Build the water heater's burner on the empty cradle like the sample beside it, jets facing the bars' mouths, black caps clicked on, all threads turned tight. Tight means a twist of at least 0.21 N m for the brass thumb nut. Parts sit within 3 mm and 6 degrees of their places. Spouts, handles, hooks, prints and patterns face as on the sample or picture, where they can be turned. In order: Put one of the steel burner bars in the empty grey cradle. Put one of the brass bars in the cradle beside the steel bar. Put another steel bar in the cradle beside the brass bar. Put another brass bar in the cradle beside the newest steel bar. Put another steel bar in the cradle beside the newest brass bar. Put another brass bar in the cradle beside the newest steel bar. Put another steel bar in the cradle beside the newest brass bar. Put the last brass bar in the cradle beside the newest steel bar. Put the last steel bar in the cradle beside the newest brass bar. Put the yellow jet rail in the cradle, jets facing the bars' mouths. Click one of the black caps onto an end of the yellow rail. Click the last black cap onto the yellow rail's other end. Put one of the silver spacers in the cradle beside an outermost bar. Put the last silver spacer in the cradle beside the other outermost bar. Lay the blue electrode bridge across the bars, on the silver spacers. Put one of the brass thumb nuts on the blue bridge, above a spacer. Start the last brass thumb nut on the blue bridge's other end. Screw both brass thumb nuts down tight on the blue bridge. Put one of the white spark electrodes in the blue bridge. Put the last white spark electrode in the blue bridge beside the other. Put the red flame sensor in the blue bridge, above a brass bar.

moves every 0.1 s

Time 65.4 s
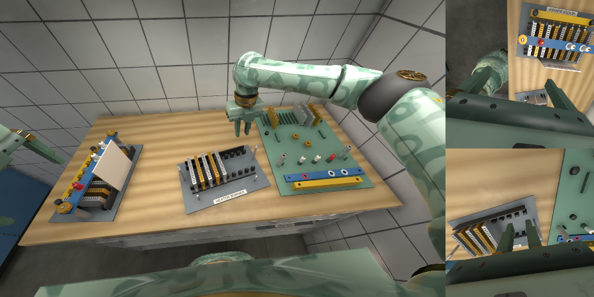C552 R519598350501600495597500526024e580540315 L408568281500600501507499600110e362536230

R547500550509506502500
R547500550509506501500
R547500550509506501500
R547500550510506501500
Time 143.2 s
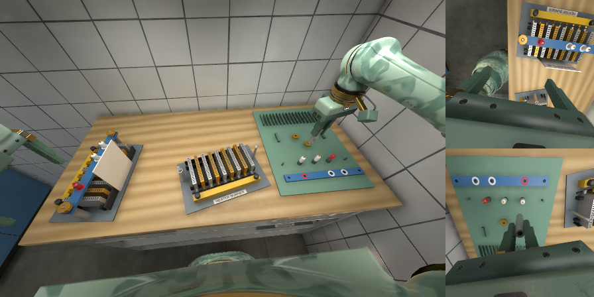C552 R574586339501600501406501466017e622547287 L408568281499600501507499600110e362536230

R440484497
R440484497
R441485498
R443488498
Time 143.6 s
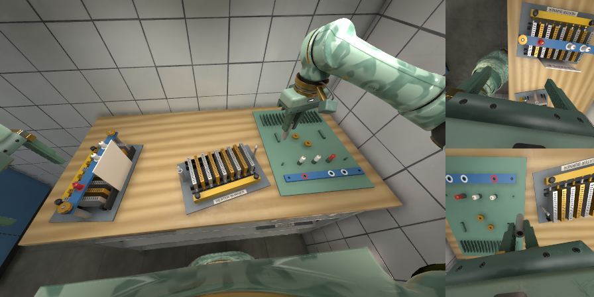C552 R547580338501600501406501466017e607543302 L408568281499600501507499600110e362536230

R451502498
R461515498
R476520499
R489518500
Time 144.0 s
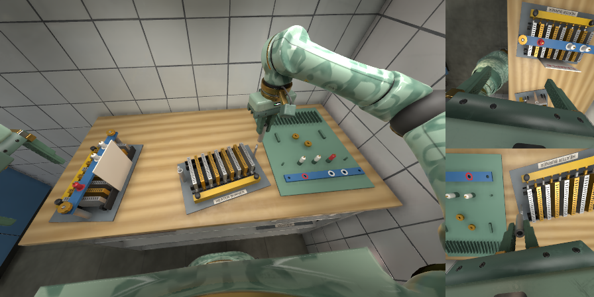C552 R530584337501600501406501466017e595545309 L408568281500600501507499600110e362536230

R497511500
hold
hold
R501499499
hold
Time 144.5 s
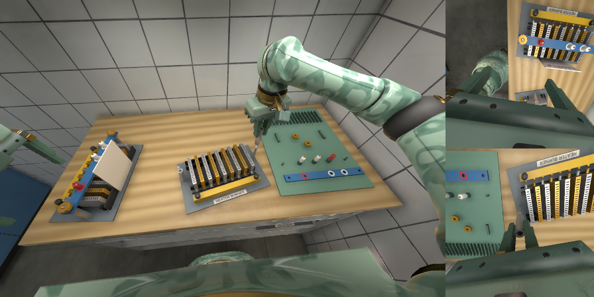C552 R529587337500600501406501466017e594547309 L408568281500600501507499600110e362536230

R502502499500500501500
R502505499
R501507499
R500509499
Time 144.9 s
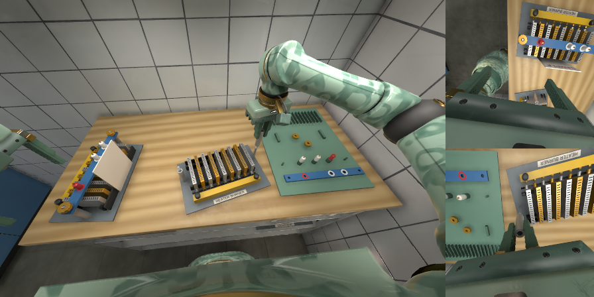C552 R530589337500600501406500466017e595549309 L408568281500600501507499600110e362536230

R500514499
R500520500
R500525500
R500528499
